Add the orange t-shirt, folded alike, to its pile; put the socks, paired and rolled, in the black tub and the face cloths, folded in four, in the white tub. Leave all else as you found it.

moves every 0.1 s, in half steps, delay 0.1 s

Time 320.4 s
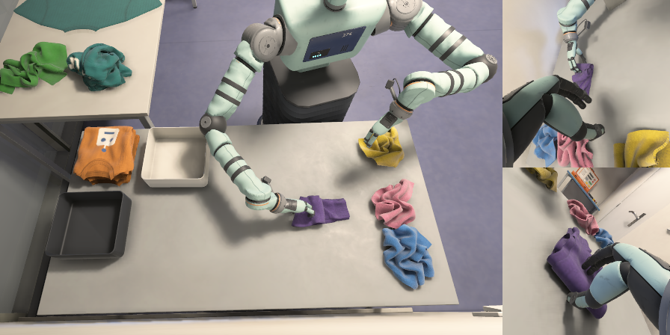C564 R537756331529595496594470485037t513516604i518566605m504566605e464717397 L594718381506600506574491566039t512486604i518435605m503435605e673690425

R504498502498500497500t501514497i500489498m500493499
R504498502500500496500t501512497i500490498m500493499
R504498502500500496500t500509498i500492499m500494500
R505498501i500494499m500495500
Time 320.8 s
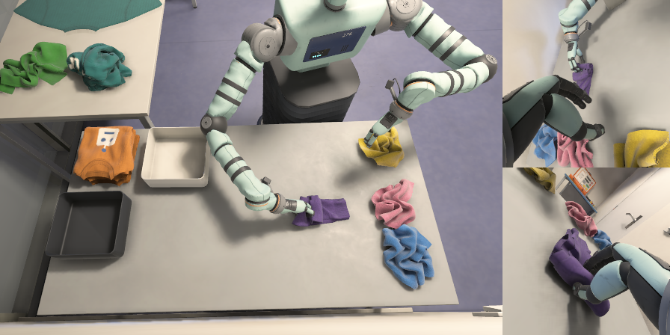C564 R537756331532594495593467485014t514530601i518556604m504559604e465718397 L594718381506600506574491566039t512486604i518435605m503435605e673690425

R507498500498500497500t500505499i500494499m500496500
R507498500500500496500t501505499i500494499m500496500
R505498501500500496500t501506499i500494499m500496500
R505498501t501506498i499494499m500496499
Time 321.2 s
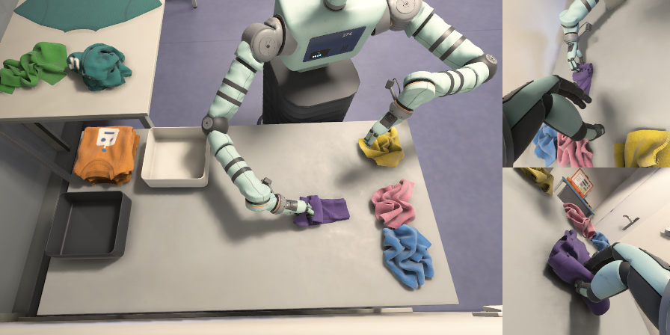C564 R539756331535593495592464485008t513533602i518553604m504554604e466719397 L594718381506600506574491566039t512486604i518435605m503435605e673690425

R507498500499500498500t501507498i499493498m500496499
R505498501499500498500m500496499
Ri500493498
Rt501508497m500496499
